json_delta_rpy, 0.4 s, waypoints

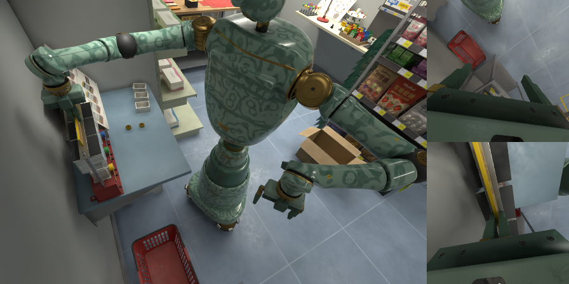R 579 -344 1103, 1 5 -100, -94 34 1, 6. L 295 357 1025, 0 -1 -100, -34 94 -1, 110. Base. Camera 679 347 1680, -52 -37 -77, -68 73 10

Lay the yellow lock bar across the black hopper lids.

{"right": {"position": {"x": 0.6, "y": 0.4, "z": -1.5}, "rotation": {"roll": -0.6, "pitch": 0.0, "yaw": 0.0}, "grip": 0.23}, "left": {"position": {"x": 0.2, "y": 0.4, "z": -0.2}}}
